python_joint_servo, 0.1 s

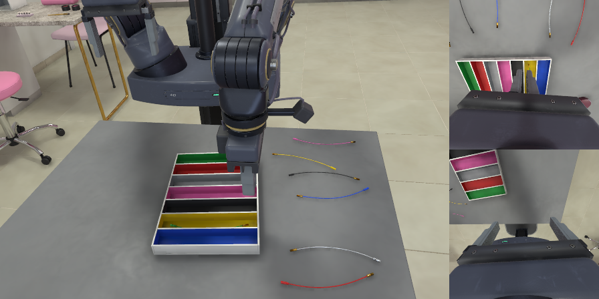R joints -39 20 -12 95 -14 75 32, 411 -82 262, 0 0 -100, 0 -100 0, 110. L joints -9 57 -9 56 -14 69 96, 630 180 92, -1 0 -100, 100 -4 -1, 9. Torso joints 493. Camera 1102 231 508, -80 -15 -58, -13 99 -8
right.servo_j([-0.679, 0.356, -0.215, 1.653, -0.246, 1.310, 0.555])
right.gripper.move(0.110)
left.servo_j([-0.149, 1.003, -0.153, 0.973, -0.237, 1.210, 1.682])
left.gripper.move(0.009)
torso.move(0.493)

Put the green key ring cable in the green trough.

left.servo_j([-0.154, 1.086, -0.170, 0.897, -0.214, 1.197, 1.777])
left.gripper.move(0.010)
